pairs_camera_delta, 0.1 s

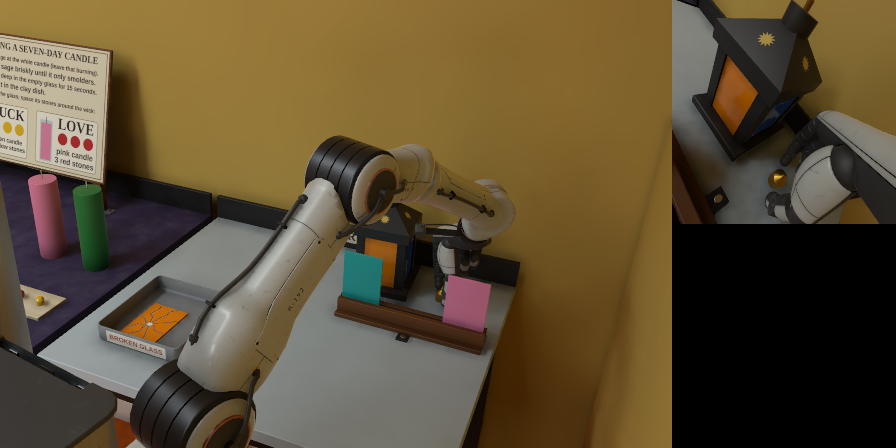R 227 139 1470, -5 89 45, -6 -46 89, 28, tips 21 33 176, 22 101 178, 9 62 105, -14 57 94, -30 56 84. Base. Camera 1667, 4 -89 -45

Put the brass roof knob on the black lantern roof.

position x=+0 y=+0 z=+0 grip=-7 thumb thumb_x=+0 thumb_y=+5 thumb_z=+0 index index_x=+0 index_y=-5 index_z=+0 middle middle_x=+0 middle_y=+0 middle_z=+0 ring ring_x=+0 ring_y=+0 ring_z=+0 little little_x=+0 little_y=+0 little_z=+0 | base forward=+0 left=+0 turn_left=+0.0
